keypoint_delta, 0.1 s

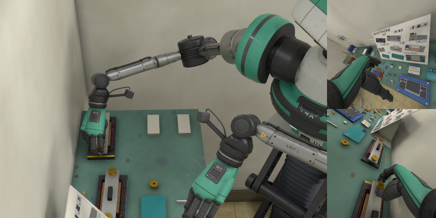R -205 1126 1066, 0 100 1, -17 0 -99, 25, tips 16 27 125, 24 66 126, 7 69 125, -10 40 64, -21 39 58. L 96 870 632, 0 100 0, 68 0 73, 96, tips 15 12 123, 21 -106 124, 4 -106 125, -13 -107 122, -28 -104 102. Base. Camera 1183, 0 67 74, 100 -1 0

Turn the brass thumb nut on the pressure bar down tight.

R500498501486501479509501516t500509497i499494498m500495498r500501498l500501498 L500500500 B500500500
